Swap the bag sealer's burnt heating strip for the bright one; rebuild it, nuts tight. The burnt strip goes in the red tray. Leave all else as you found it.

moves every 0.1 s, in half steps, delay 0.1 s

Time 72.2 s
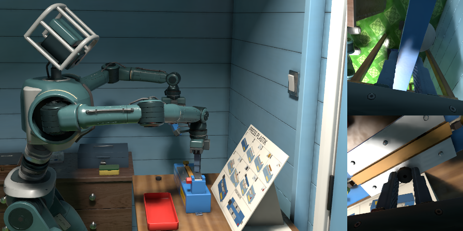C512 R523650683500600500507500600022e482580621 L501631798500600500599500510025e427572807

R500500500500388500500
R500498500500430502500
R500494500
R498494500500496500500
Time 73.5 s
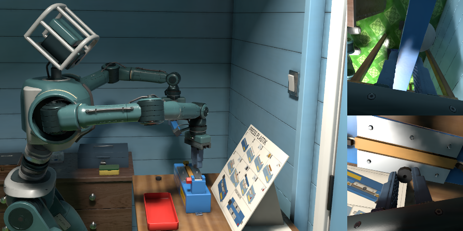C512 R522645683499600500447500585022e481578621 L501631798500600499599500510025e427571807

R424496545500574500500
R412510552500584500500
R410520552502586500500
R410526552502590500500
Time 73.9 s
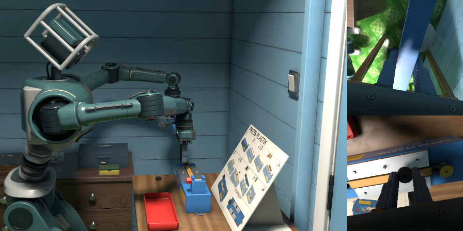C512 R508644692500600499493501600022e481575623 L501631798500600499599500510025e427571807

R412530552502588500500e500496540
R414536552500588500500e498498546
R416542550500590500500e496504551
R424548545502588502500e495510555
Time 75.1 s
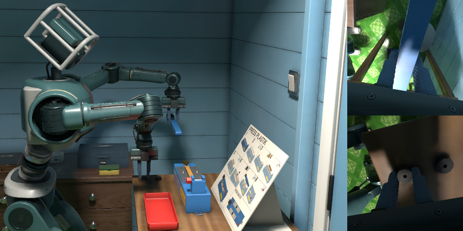C512 R470670714499600500599501512022e479582646 L501631798500600500599500510025e427571807

hold
hold
R500506500
R500504500500500500512
hold
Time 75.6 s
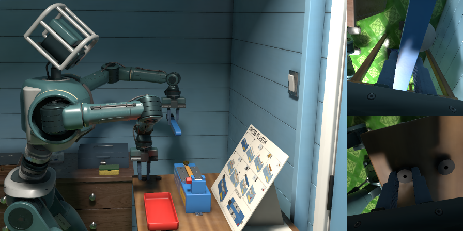C512 R470670714499600500599501512022e479582646 L501631798500600500599500510025e427571807

hold
hold
R500496500
R500484500
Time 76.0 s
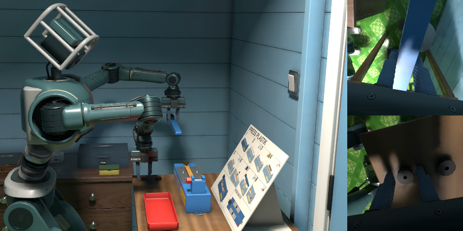C512 R470671714499600500599501512034e479583647 L501631798500600499599500510025e427572807

R504470496
R520456480500500498500
R539448464499500494500
R556446451501500488500
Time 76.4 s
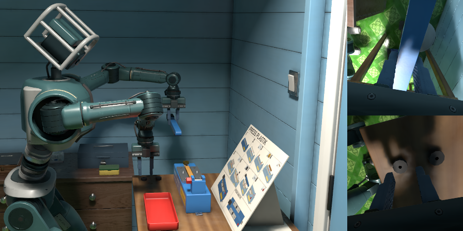C512 R473664711501600500599499512034e480579644 L501631798500600499599500510025e427571807

R567446442503500484500
R573448437502500478500
R575452437502500474500
R575456437502500474500
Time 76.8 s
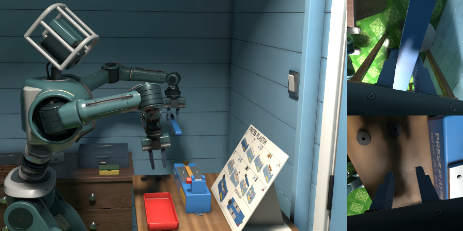C512 R488652699515599502598485512034e480569630 L501631798500600499599500510025e427571807

R573462439502500478500
R567470444502500482500e487474445
R558482451501500488500
R543498462501500494500
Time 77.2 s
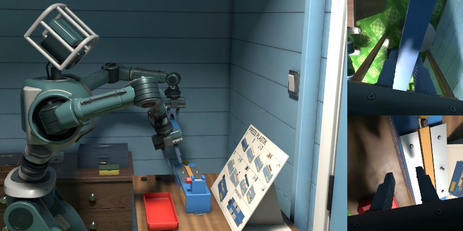C512 R502646687529596503595471511034e478562616 L501631798500600499599500510025e427572807

R530512473
R517516484500500498500
R506514495
R500510500
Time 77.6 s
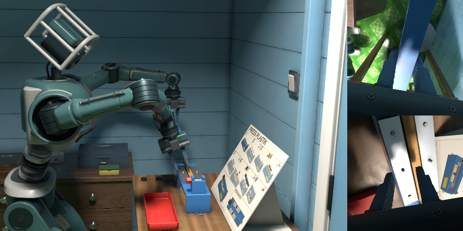C512 R509647681532595504594468512034e477564611 L501631798500600500599500510025e427571807

hold
hold
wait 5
R502510500
R500520498
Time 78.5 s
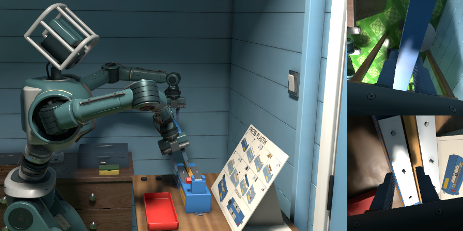C512 R509648681532595504594467512034e477564612 L501631798500600499599500510025e427571807

R500524498500500502500
R500520498
R500512500
R500506500
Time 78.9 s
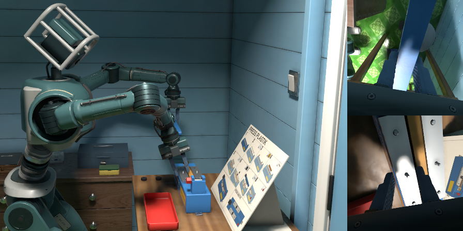C512 R509653681531595504594468512034e478567612 L501631798500600500599500510025e427571807

R504502500
R508500501
R512498503
R514498503498500502500
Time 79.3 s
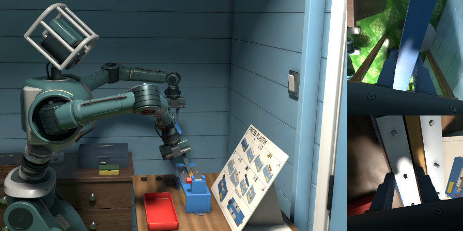C512 R510653681531595504594469512035e478567612 L501631798500600500599500510025e427571807

R514498503499500508500
R516496503499500514500
R516496501498500520500
R516496501498500520489
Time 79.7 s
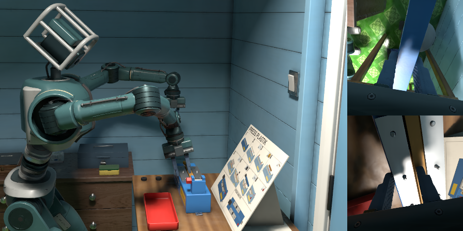C512 R511653681523597502597477512036e479569613 L501631798500600500599500510025e427571807

R516498501499502512500
hold
hold
hold
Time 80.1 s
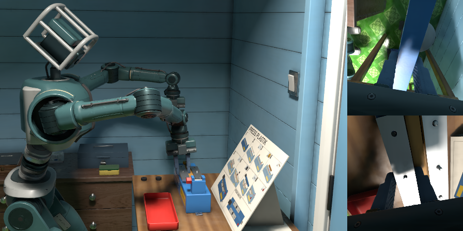C512 R510653681510599501599490512031e480571615 L501631798500600500599500510025e427571807

R520500500501500494491
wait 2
R510498501
R502496500
R500490500
R500482500
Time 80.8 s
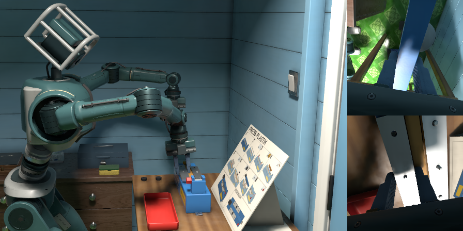C512 R510653681512599501599488512031e480570614 L501631798500600499599500510025e427572807

R500478500500500498500
R498480500
R496478502
R488476505
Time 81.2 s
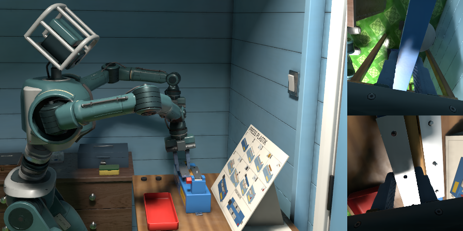C512 R510648681513599501598487512031e479568613 L501631798500600499599500510025e427571807

R465484513e497482506
R442498521500500502500e497482512
R430522526
R428548527498500504500
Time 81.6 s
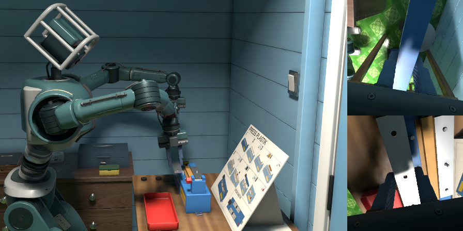C512 R501646685513599501598487512031e478565614 L501631798500600499599500510025e427571807

R441566519498500504500
R459572514500500504500
R475568508
R486560505500500502500
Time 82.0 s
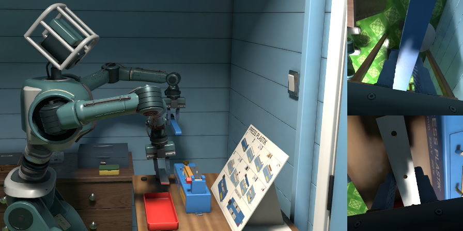C512 R490660689510599500599490512031e480570620 L501631798500600500599500510025e427571807

R494548503500500502500
R498536500
R500524498
R500516500
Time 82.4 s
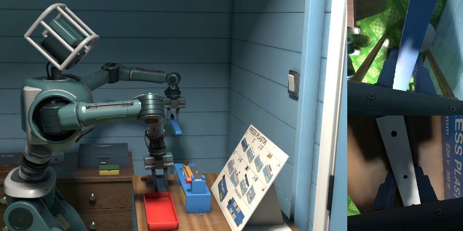C512 R489670689509600500599491512031e481577623 L501631798500600500599500510025e427571807

R500508500
hold
hold
R500500500
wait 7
R500500500500500500510
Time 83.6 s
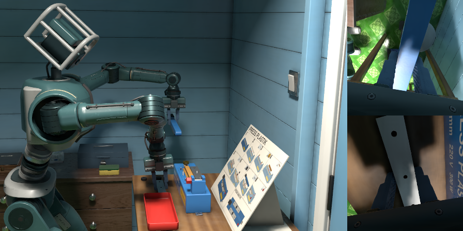C512 R489672689509600501599491512031e482578623 L501631798500600499599500510025e427571807

R500500500500500500509
hold
hold
R500498500
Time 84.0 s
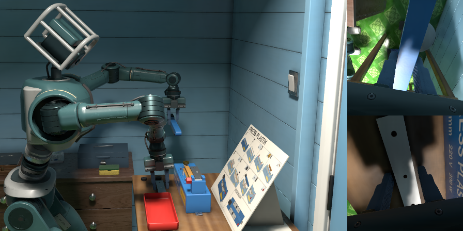C512 R489671689509600501599491512040e482578623 L501631798500600499599500510025e427571807

R500486498
R500466500
R500438500
R502416500
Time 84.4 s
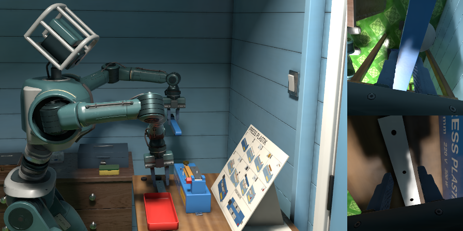C512 R489666689509600501599491512040e481576622 L501631798500600499599500510025e427571807

R512404497
R528410496500500504494
R559432491497502514500
R583458487496500524500
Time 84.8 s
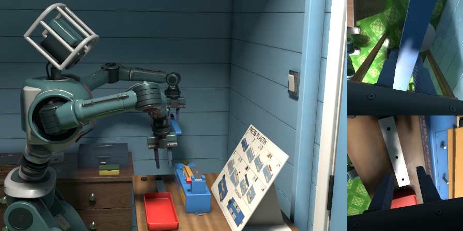C512 R492649689508600501599492512037e479567618 L501631798500600499599500510025e427571807

R583480485497500532500
R575488485495500537500
R567492486495500535500
R557498491496500526500
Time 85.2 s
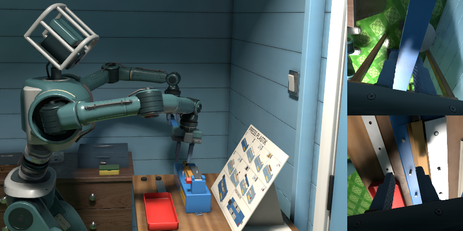C512 R511642685482598497598519512034e481572622 L501631798500600500599500510025e427571807

R553502491498500522500
R547510492497500516500
R541522492
R530528493498500500500
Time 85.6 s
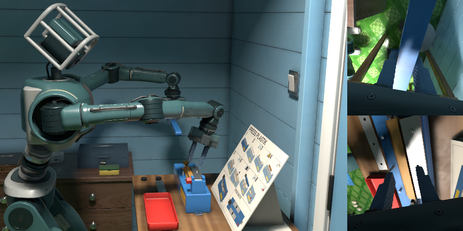C512 R520643684467594496594533512034e481581638 L501631798500600500599500510025e427571807

R516524495
R506514497
R502506500
hold
